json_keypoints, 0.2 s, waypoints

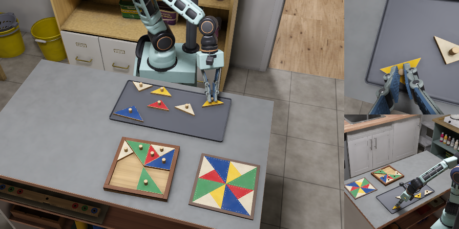R 363 236 37, 44 11 -89, 26 -97 1, 11. Camera 1375 163 1074, -66 -6 -75, -8 100 -1
{"arm": {"points": [310.0, 221.9, 144.3, 358.8, 250.5, 37.4, 366.9, 220.5, 37.5]}}

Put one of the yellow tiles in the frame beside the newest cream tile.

{"arm": {"points": [309.9, 222.0, 155.3, 360.3, 245.3, 48.4, 365.5, 226.0, 48.5]}}
